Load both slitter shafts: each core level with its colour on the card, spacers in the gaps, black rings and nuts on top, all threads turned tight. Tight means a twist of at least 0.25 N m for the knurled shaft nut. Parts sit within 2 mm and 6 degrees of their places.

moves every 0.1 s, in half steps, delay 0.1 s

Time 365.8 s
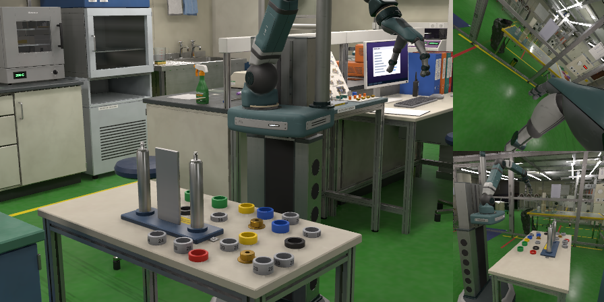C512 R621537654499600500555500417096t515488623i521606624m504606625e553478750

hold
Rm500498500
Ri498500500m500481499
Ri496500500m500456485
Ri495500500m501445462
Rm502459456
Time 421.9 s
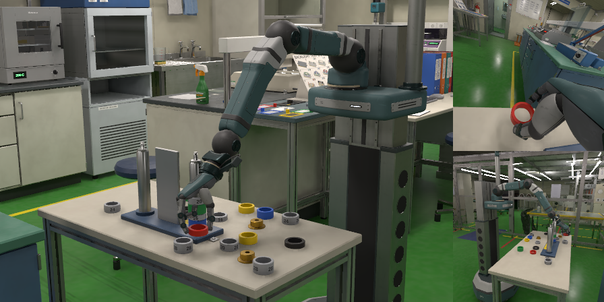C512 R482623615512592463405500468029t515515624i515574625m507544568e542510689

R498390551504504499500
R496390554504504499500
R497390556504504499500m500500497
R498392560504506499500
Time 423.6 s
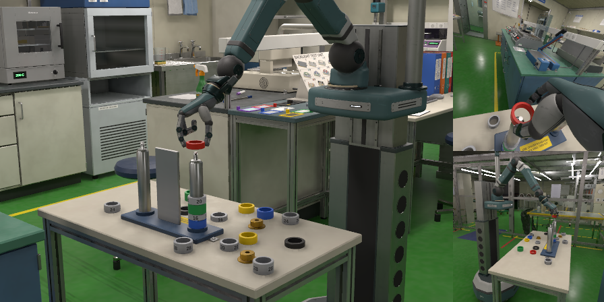C512 R479585650506591460401500486030t515515624i515574625m507545563e551472713

R500548500
R500542502
R500528502
R500514502496504499500
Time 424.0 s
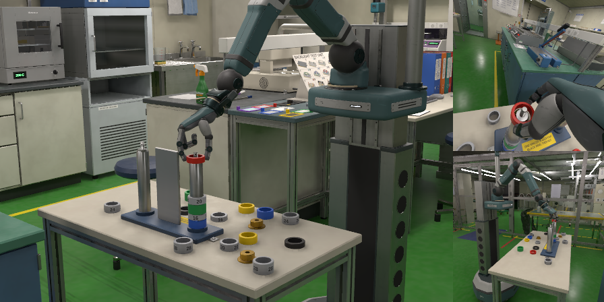C512 R479594650506591460401500486030t515515624i515574625m507545563e547477710

R500506502489510498500
R501502504482516500500
R501500506477520498500
R501500506479518498500
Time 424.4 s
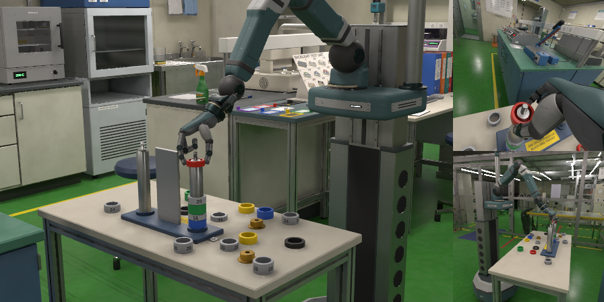C512 R479595650502587451400500494030t515515624i515574625m507545563e546478710

R500502502485512499500
R500512502492506502500
R500522500
R500542500500500500500
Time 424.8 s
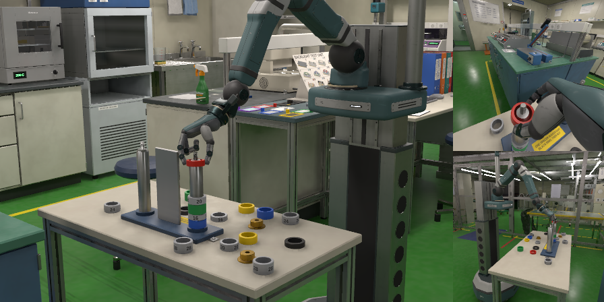C512 R480596650499582442400500502030t515515624i515574625m507545563e545480709

R500560500
R500568500
R500564500
R500552502
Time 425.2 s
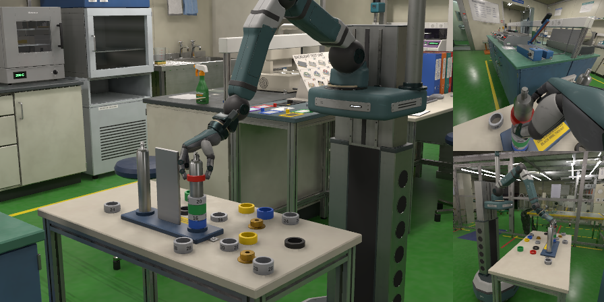C512 R479609650499582443400500502030t515515624i515574626m507545563e539490705

R498536502
R498520500
R500510500
hold
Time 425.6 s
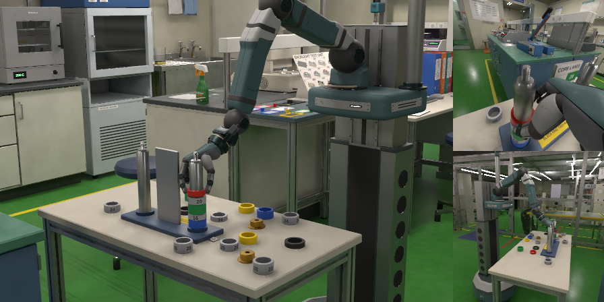C512 R479616650499582443400500502030t515515624i515574626m507545563e537494703

R500502502
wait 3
R500502500t500508499i500493499
Rt500503500i500498500
R504496507t500499500i500501500
R507486517500502500500t500497500i500503500
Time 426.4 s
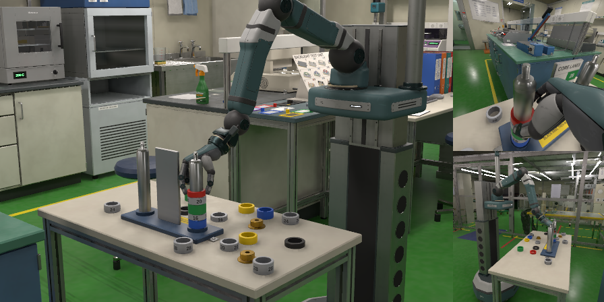C512 R480616650499582443400500502031t515514624i515575626m507545563e537494704

R521472535t500495500i500505500
R540464547498502502500t500491500i500513500m500499505
R570472557495502507500t500494500i500510500m500499506
R595486559494498509500t500497500m500501507
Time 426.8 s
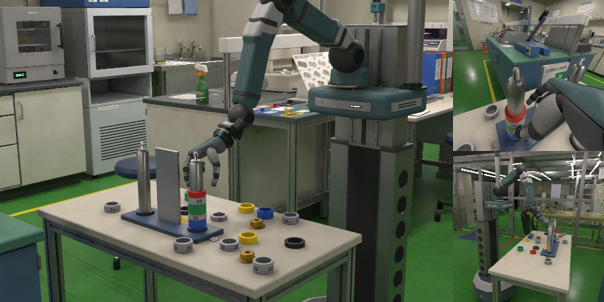C512 R489610660496581441400498504043t515507625i515586626m507544566e541486708

R609500556493496507500m500500506
R616514552493496505500m500500505
R613532547491496504500m500499504
R610550539490496500500
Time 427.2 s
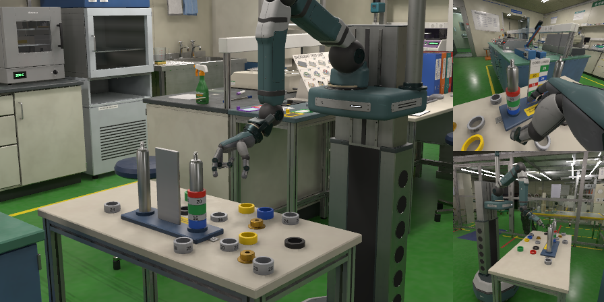C512 R509611671493578438400493502044t515506624i515587626m507544573e541488705

R607562534491496496500
R602568533491496494500
R596568530490496492500
R587564528492496491500
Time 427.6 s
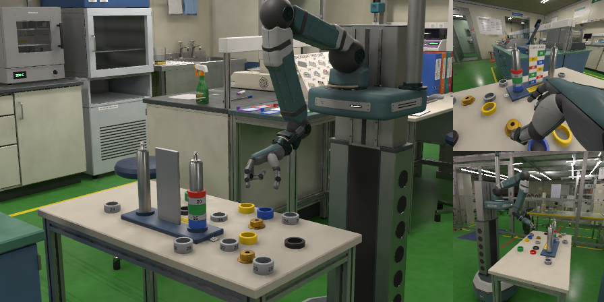C512 R534626679497573432400496500044t515506624i515587626m507543574e537510694

R570550523495496493500
R550536517495496495500
R526520509
R511508502
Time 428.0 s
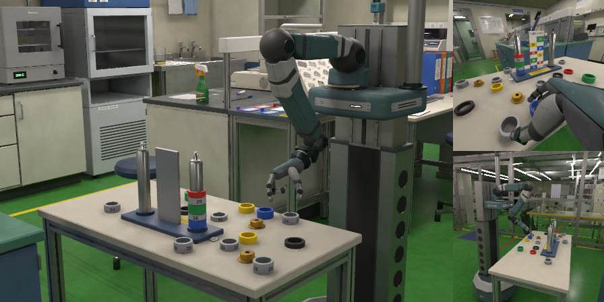C512 R545634683501571430400500498044t515506624i515587626m507543574e538525689

R504502499
hold
hold
hold
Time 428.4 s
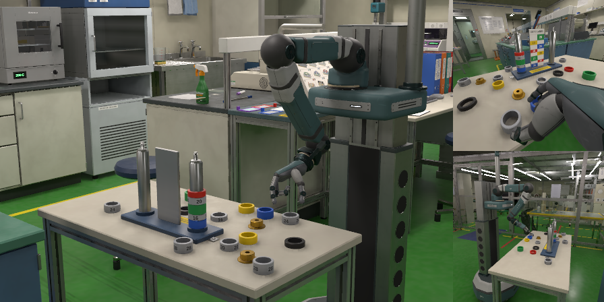C512 R546634683502571429400500497044t515506624i515587626m507543574e538526688

R500520482500496500500t500504500i500496500
R503538463500490500500
R502540459500490500500t500504500i500496500
R504534467500492500500t500504500i500496500
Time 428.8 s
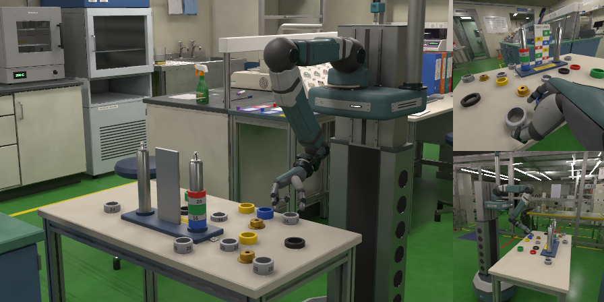C512 R546640677505571429400500492039t515510624i515584626m507543574e541529685

R502522479500494500500i500496500
R500510490t500503500i500496500
R499502496t500503500i500495500
Rt500503500i500495500
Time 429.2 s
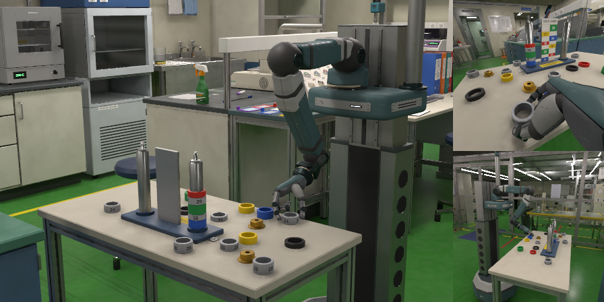C512 R546643674507571430401500490033t515514624i515579626m507543574e543531684

Rt500504500i500494500
Rt500504500i500494500
Rt500502500i500497500
R500498500t501506499i501494498m500500498
R500488500t501510499i501490498m500500497
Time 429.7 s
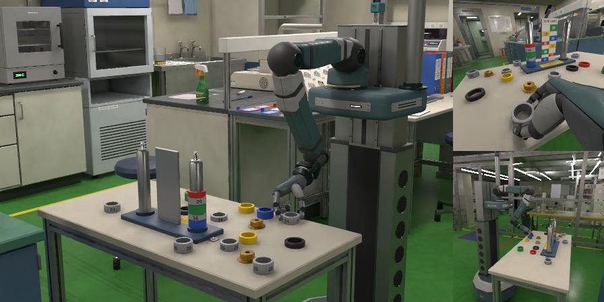C512 R546643674507571430401500490029t515515625i515575626m507543574e543531684

R498474500m500500497
R485452495500502500500t501511499i501490499m500500497
R467430488500504500500m500500497
R447414482498508502500m500500497
